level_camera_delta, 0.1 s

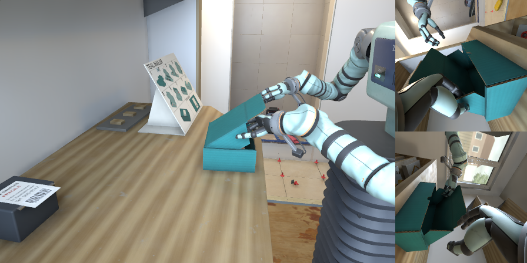R 228 263 1018, -87 49 -3, -25 -51 -82, 38, tips 13 14 104, 18 64 105, 3 64 105. L 119 306 792, -86 50 11, 0 22 -97, 0, tips 10 -29 103, 17 -37 103, 4 -42 102. Base. Camera 416, 0 35 94, 100 0 0

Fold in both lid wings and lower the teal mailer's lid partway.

R517493489482500502500t500499500i500500500m500500500 L499503500500500499500t511476489i499518488m500503498 B500500500
